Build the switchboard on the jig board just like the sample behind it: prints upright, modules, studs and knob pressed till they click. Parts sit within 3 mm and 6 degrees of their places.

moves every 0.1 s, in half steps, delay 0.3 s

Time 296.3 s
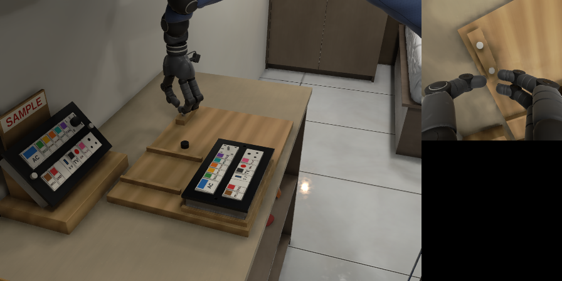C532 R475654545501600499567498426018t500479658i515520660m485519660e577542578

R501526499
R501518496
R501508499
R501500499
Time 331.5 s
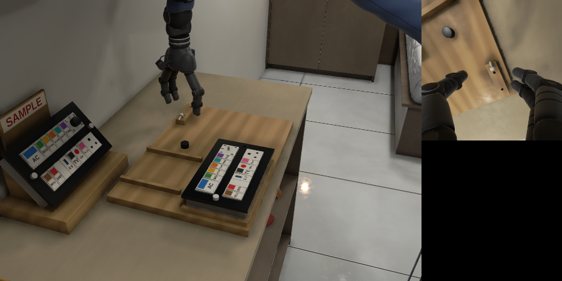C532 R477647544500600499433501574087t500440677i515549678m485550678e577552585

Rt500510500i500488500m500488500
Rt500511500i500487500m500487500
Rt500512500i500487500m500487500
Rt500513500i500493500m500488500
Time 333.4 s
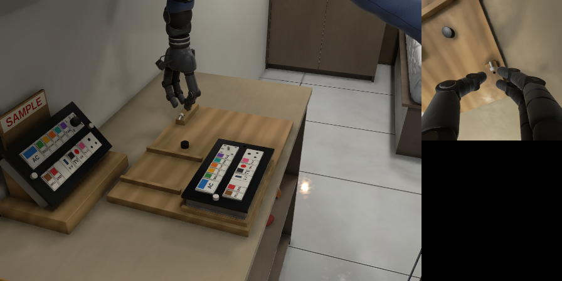C532 R477647544500600499433501574020t500478677i515520678m485521678e577552585

R501470499496494504500t500505498i500496499m500497499e514466495
R503472497487486507500t500502500i500499500m500499500e530464510
R503486500479476510500t500499500e538490536
R503496503473468515500t500498501e546520562
R503500503469466519500e548552579
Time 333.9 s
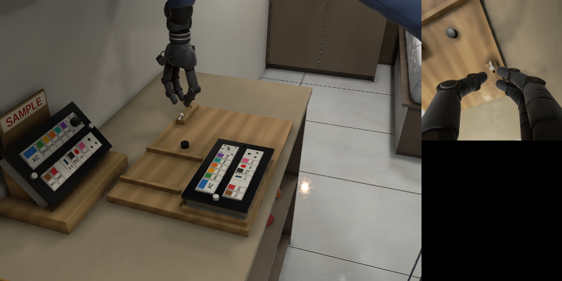C532 R477643544498600495429502571015t500481676i515518678m485519677e581545585

R503498500469464522500
R501498501468464525500
R503498500468464528500
R503500500468466531500
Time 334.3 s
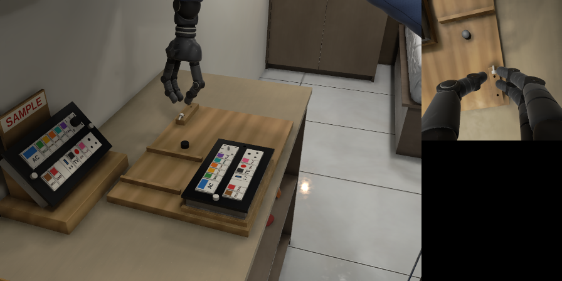C532 R477643544491597476415505553018t500479676i515519678m485520678e589549596

R503500500471468533500
R503500500473470535500
R503500500473472535500
R503502500474474533500
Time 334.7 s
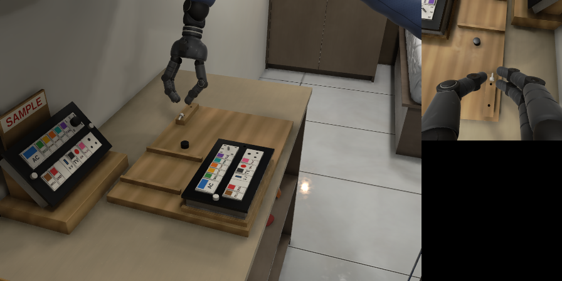C532 R476643544481586452404495528018t500479677i515519678m485520678e601561610

R503500500480480528500
R500502500487488521500e521534519
R501506499491494511500
R503508497496498504500
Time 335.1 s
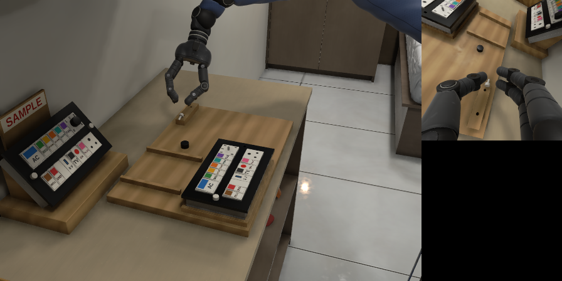C532 R476643544474570433404474511018t500479677i515519678m485520678e611574621

R501506499
R501502499
hold
hold
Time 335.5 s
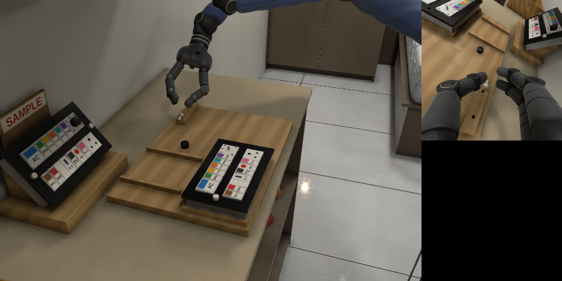C532 R476645544472564429406468508018t500479677i515519678m485520678e614579623

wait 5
R499498499
R500502500500502500500
R500506500
R501516499
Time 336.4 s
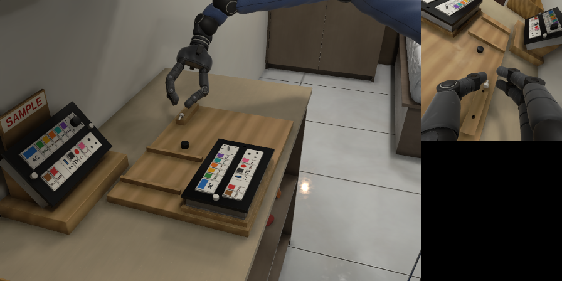C532 R476645544472564429406468508018t500479677i515519678m485520678e614579623

R500528497
R501534499
R501532499
R503522497
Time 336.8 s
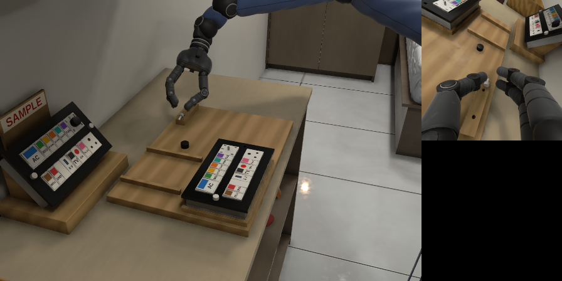C532 R476649544471564429406468509018t500479677i515519678m485520678e614581624

R503512497
R503504497
hold
Rt500504500i500496500m500497500
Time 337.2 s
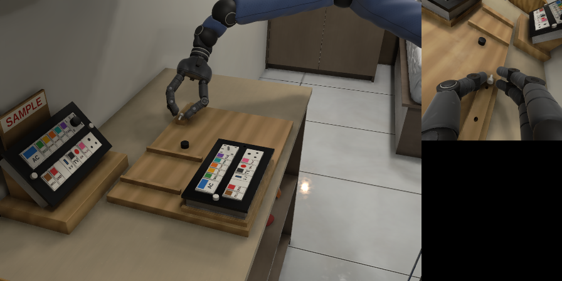C532 R476656544471564429406468509018t500479677i515519678m485520678e613584624

Rt500505500m500496500
Rt500505500i500495500m500496500
Rt500505500i500496500m500496500
Rt500501500i500499500m500499500
Rt500504498i500498499m500497499
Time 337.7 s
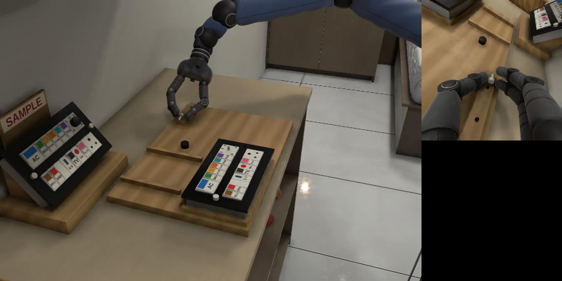C532 R476656544471564429406468509012t500482677i515516678m485517678e613585624

Rt500505498i500497499m500496499
hold
Rt500505498m500496499
Rt500505498i500498499
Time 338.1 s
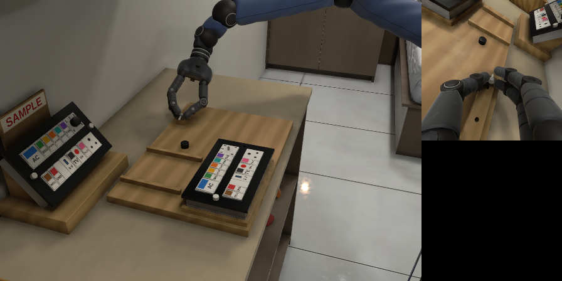C532 R476656544471564429406468509007t500485676i515513677m485515678e613585624

hold
hold
R499496499
R499492499
R500480500e501488499
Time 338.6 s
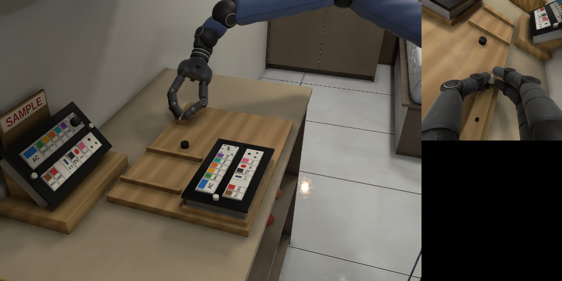C532 R476656544471564429406468509005t500485676i515510676m485515678e613585624

R501466499t500506498
R500456497
R503456497t500502500i500501501
R501464499503500500500t500500501i500502501m500497499
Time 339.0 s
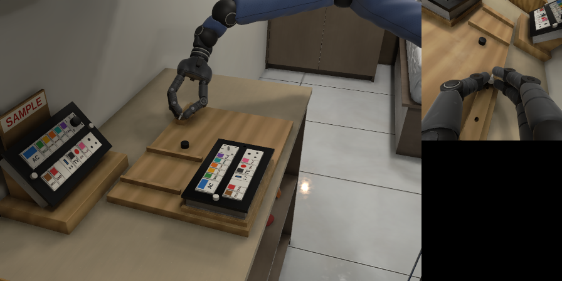C532 R476655544471564429406468509004t500485676i515510676m485514678e613583624

R500474497507500499500
R500484494514500495500t500501500
R500490494521500490500t500503499i500499500m500496499
R500492494528500489500
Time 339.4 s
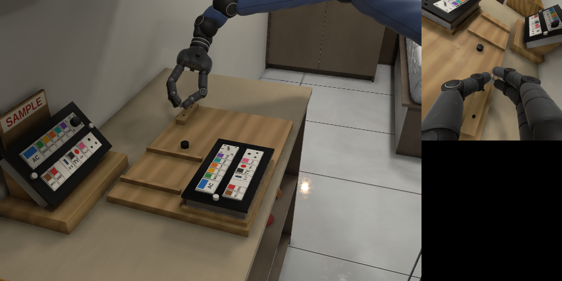C532 R476646544471565430406468509005t500486677i515511677m485515678e614578623

R500496494534500486500e449430450
R500494494536498485500t500503498m500495498
R500494494536500485500t500504498i500499500
R500496494536500485500
